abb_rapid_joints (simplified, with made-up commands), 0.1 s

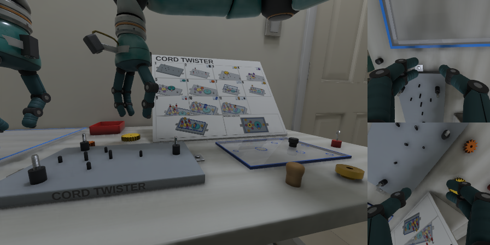R joints 133 39 -79 91 104 -90 39, 489 32 89, 0 0 -100, 75 67 0, 60, tips 0 -39 145, 12 38 147, -12 38 147. L joints 145 81 -104 119 -67 82 56, 440 218 78, -8 3 -100, 99 -9 -8, 35, tips 0 26 145, 12 -25 147, -12 -26 146. Torso joints 309. Base. Head -11 9. Camera 177 -17 108, 97 -19 -16, -19 -98 0
T_ROB_R: MoveAbsJ [133.3,39.1,-79.3,90.9,104.3,-90.4,39.2], v10, fine, tool0;
T_ROB_R: g_MoveTo 60.0;
T_ROB_R: Set_thumb [0.0,-39.0,145.4];
T_ROB_R: Set_index [11.5,38.0,146.6];
T_ROB_R: Set_middle [-11.5,38.3,146.9];
T_ROB_L: MoveAbsJ [145.1,81.3,-104.3,118.7,-67.0,82.2,55.9], v10, fine, tool0;
T_ROB_L: g_MoveTo 34.7;
T_ROB_L: Set_thumb [0.0,26.4,145.4];
T_ROB_L: Set_index [11.5,-25.3,146.8];
T_ROB_L: Set_middle [-11.5,-25.5,146.5];
Set_torso [308.5];
Set_base [0.0,0.0,0.0];
Set_head [-11.0,9.1];

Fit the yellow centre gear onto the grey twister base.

T_ROB_R: MoveAbsJ [132.3,32.8,-80.7,76.4,102.2,-90.1,30.4], v600, fine, tool0;
T_ROB_R: g_MoveTo 60.9;
T_ROB_R: Set_thumb [0.0,-39.1,145.4];
T_ROB_R: Set_index [11.5,38.3,146.6];
T_ROB_R: Set_middle [-11.5,38.6,146.9];
T_ROB_L: MoveAbsJ [145.6,91.3,-105.9,121.1,-69.2,84.9,49.1], v400, fine, tool0;
T_ROB_L: g_MoveTo 34.2;
T_ROB_L: Set_thumb [0.0,26.6,145.4];
T_ROB_L: Set_index [11.5,-26.0,146.1];
T_ROB_L: Set_middle [-11.5,-25.2,146.4];
Set_base [0.0,-0.2,0.0];
